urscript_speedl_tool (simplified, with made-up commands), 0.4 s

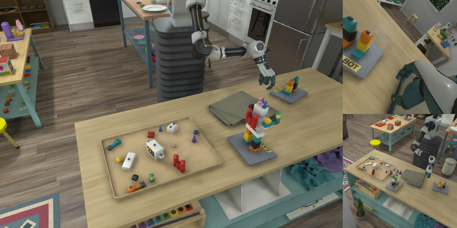R 543 731 1202, -2 100 0, 60 1 -80, 38, tips 15 20 124, 23 73 125, 7 73 126, -10 40 66, -22 39 60. Base. Camera 833, 0 62 79, 100 1 0

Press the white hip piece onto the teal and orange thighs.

speedl(in_tool([0.002, 0.002, 0.000, 0.00, -0.01, 0.00]), a=5)
rq_move(155)
set_thumb([0.000, 0.000, 0.000])
set_index([0.000, 0.000, 0.000])
set_middle([0.000, 0.000, 0.000])
set_ring([0.000, 0.000, 0.000])
set_little([0.000, 0.000, 0.000])
set_base([-0.053, -0.057, -0.203])
